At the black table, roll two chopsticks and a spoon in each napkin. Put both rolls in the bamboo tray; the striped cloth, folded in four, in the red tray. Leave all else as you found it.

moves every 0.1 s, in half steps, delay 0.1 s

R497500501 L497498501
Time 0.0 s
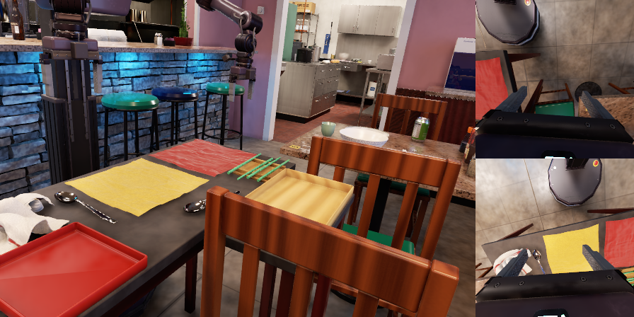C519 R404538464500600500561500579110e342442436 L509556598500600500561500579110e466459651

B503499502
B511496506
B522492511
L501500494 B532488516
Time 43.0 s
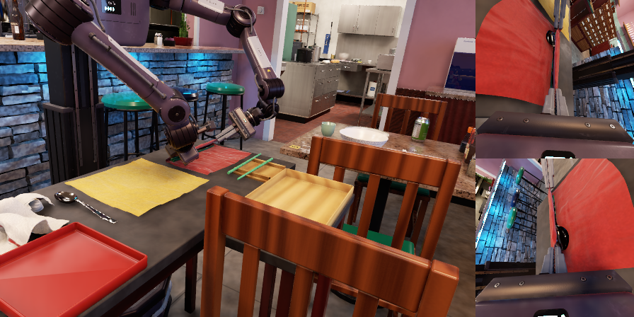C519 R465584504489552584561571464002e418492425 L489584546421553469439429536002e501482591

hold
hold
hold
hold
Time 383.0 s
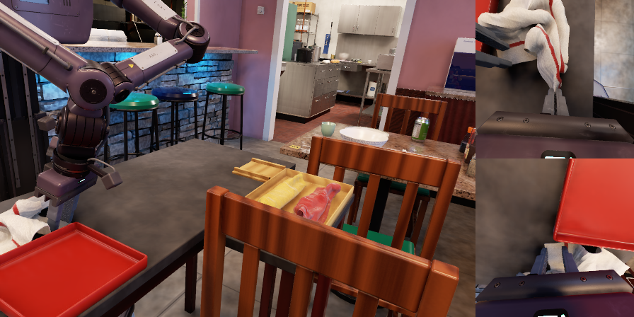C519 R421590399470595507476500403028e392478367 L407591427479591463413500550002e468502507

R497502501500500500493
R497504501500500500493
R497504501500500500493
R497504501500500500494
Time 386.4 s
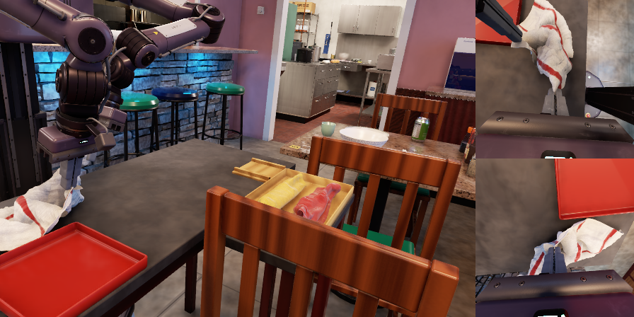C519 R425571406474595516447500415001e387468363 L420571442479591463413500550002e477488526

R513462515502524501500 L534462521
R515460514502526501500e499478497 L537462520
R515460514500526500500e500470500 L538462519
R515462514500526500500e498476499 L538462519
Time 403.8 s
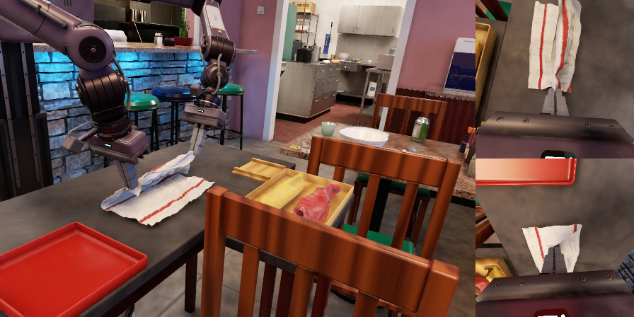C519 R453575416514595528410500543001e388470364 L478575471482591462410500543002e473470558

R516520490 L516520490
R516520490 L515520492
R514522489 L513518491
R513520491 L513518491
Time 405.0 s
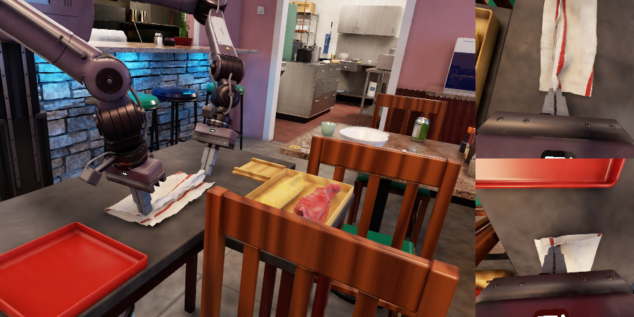C519 R461586411513595527410500543001e395476369 L486586467482591462410500543002e476476549

R498498499
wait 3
L496498500
L495500502
R498500499 L492502503
R498502499 L489506504
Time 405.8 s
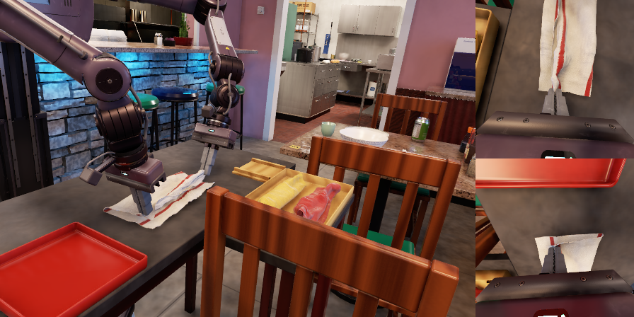C519 R461586411513595527410500543001e395476369 L486586467482591462410500543002e476476549

R497502501502500501500 L487506505
R498502499 L486506506
R498502499 L487506505
R498504499 L487506505
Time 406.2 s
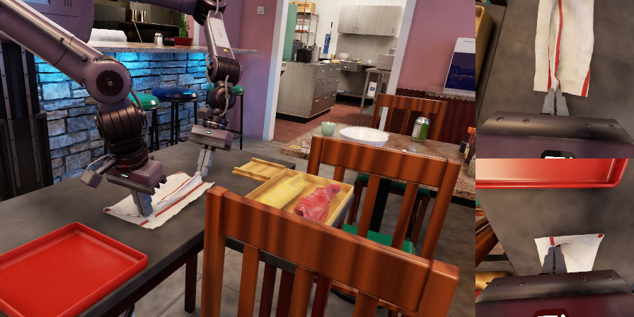C519 R461587411513595528410500543001e395476369 L484588468482591462410500543002e475476550

L487506505
R498502499 L489504504
L492502503
hold
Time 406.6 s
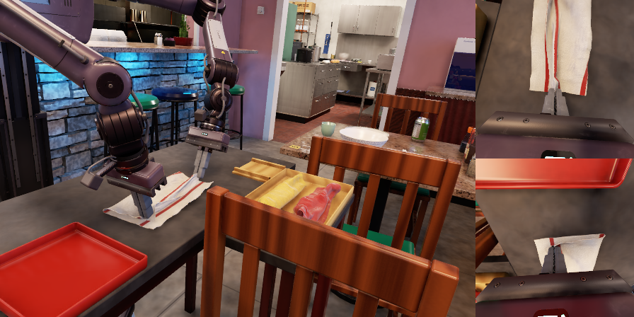C519 R462588411513595528410500543001e395477370 L481589469482591462410500543002e475477550

hold
hold
L498498499500500500522
hold
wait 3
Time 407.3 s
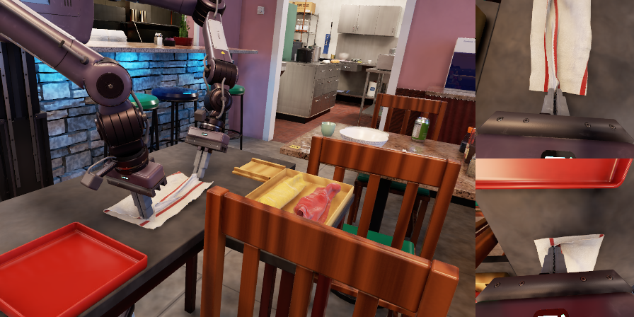C519 R462588411513595528410500543001e395477370 L481589469482591462410500543011e475477550

hold
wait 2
L499496502
L501494503
L504486504
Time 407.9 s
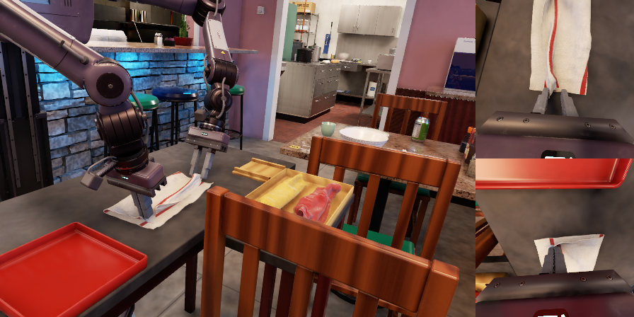C519 R462588411513595528410500543001e395477370 L482589469482591462410500543024e475477551

L506480505
L511476505e500486504
L512474504e502484501
L513472500e504486497
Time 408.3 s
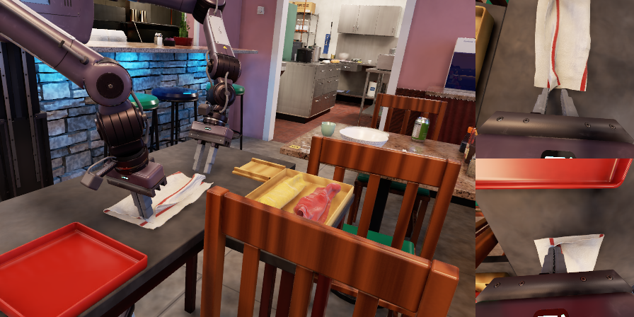C519 R462588411513595528410500543001e395477370 L484585470482591462410500543024e475475552

L513472497e504490496
L512474495e502490496
L509478495e504492493
L506486496
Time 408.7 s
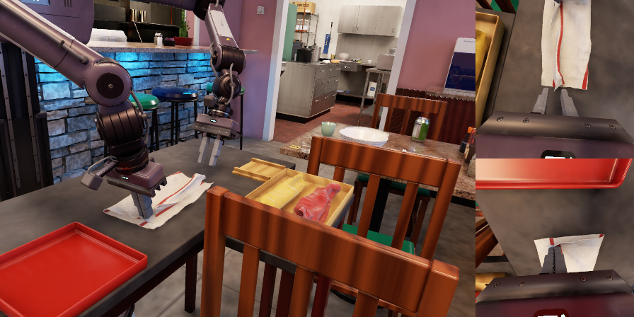C519 R462588411513595528410500543001e395477370 L487579470482591462410500543024e475472553

L501492498
L499494497498498499500
hold
L497498501500500500500
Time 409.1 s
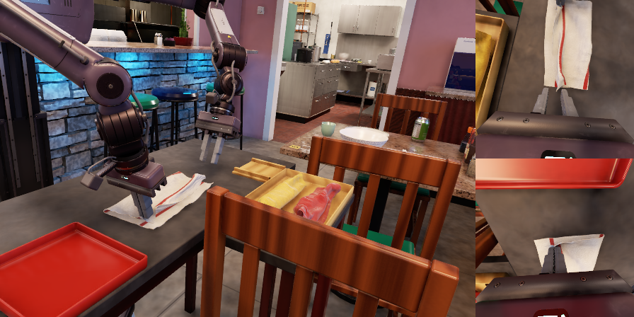C519 R462588411513595528410500543001e395477370 L488578469483591461409500542024e475471553

hold
R498500499
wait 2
R498502499
R501506498
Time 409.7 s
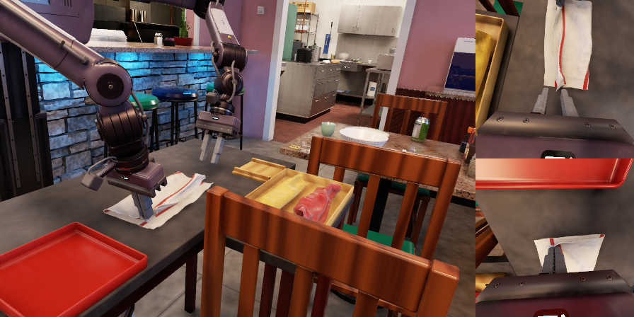C519 R462588411513595528410500543001e395477370 L488578469482591462409500542024e475471553

R502506496
R501506494
hold
hold
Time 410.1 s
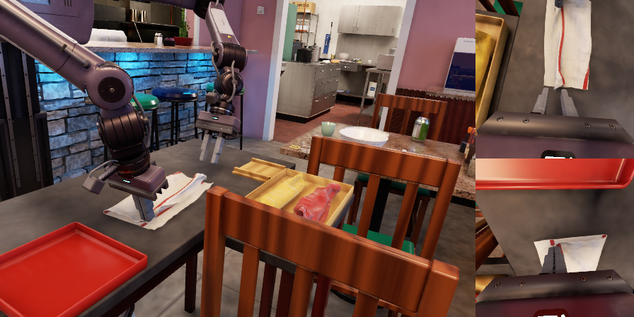C519 R462590410513595528410500543001e396478371 L488578469482591462409500542024e475471553

R498500499
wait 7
R498502499
hold
hold
R498500499500500500524
R499500497
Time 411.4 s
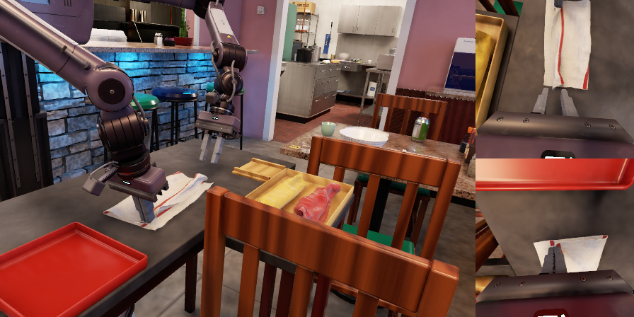C519 R463590410513595528410500543001e396478371 L488578469482591461409500542024e475471553

R504502497
R506500496
R509500495
R509500495
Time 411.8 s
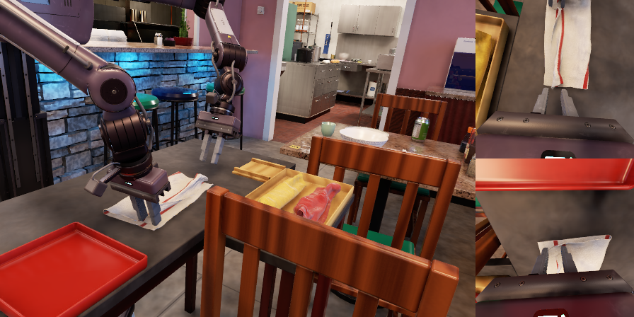C519 R464590409513595528410499543025e397479372 L488578469482591462409500542024e475471553

hold
hold
L498500499497500501493
L498504499
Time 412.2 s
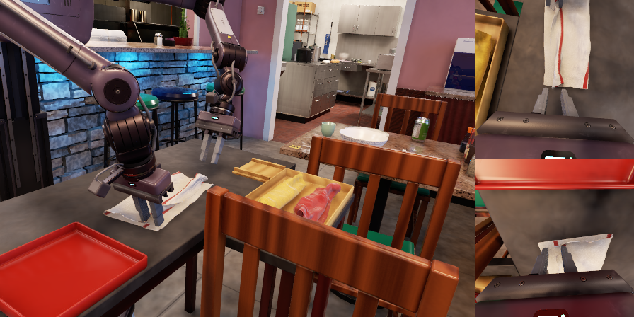C519 R465590409513595528410499543025e398479372 L488578469482591461409500542024e475471553

L500508500494502504500
L502512501490502506500
L501514503488502505500
L502514501487502505500
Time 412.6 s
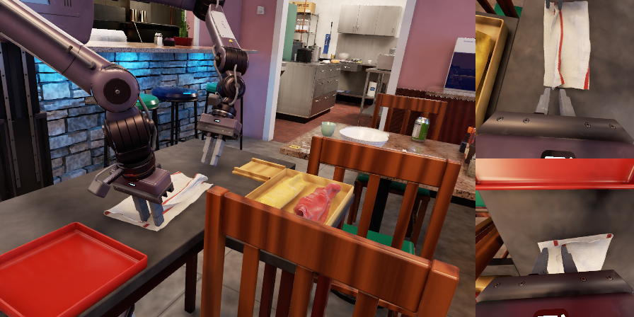C519 R465590409513595528410499543025e398479372 L489580469479588457410499543017e474473553

L502514501488502505500
L502512501488502505500
L500512500488502505500
L500514500488502505500
